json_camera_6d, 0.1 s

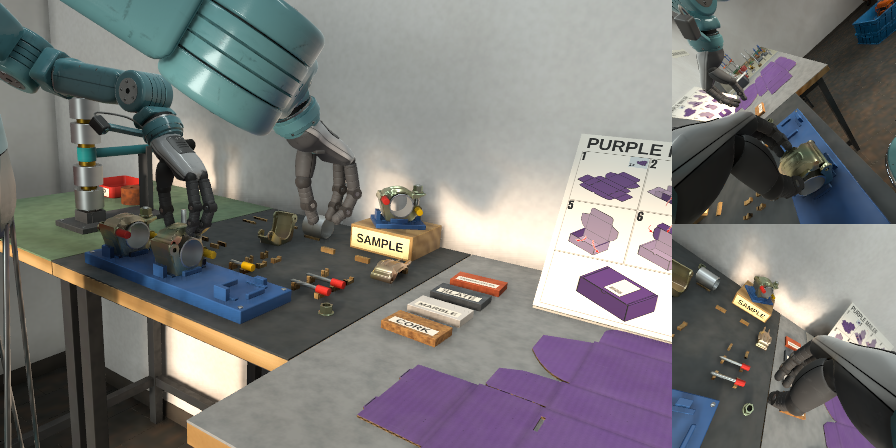R -18 -15 797, -6 96 26, 82 -10 56, 17, tips 15 31 124, 21 63 126, 4 63 125. L -242 -2 889, -7 97 22, -84 -17 51, 40, tips 14 -19 124, 23 -73 126, 6 -74 125. Base. Camera 335, 6 -97 -25
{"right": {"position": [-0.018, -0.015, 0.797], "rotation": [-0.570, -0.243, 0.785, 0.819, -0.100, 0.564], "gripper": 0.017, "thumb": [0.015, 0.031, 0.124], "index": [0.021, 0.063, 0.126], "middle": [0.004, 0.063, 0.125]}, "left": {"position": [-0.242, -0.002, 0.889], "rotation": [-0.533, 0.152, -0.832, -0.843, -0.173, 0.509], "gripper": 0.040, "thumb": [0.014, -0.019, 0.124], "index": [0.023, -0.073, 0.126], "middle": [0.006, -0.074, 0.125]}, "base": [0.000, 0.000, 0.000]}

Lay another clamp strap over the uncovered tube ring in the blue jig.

{"right": {"position": [-0.018, -0.015, 0.797], "rotation": [-0.570, -0.243, 0.785, 0.819, -0.100, 0.564], "gripper": 0.017, "thumb": [0.014, 0.030, 0.124], "index": [0.021, 0.064, 0.126], "middle": [0.004, 0.063, 0.125]}, "left": {"position": [-0.243, 0.003, 0.890], "rotation": [-0.540, 0.153, -0.828, -0.839, -0.174, 0.515], "gripper": 0.025, "thumb": [0.017, -0.035, 0.121], "index": [0.023, -0.065, 0.124], "middle": [0.007, -0.066, 0.123]}, "base": [0.000, 0.000, 0.000]}
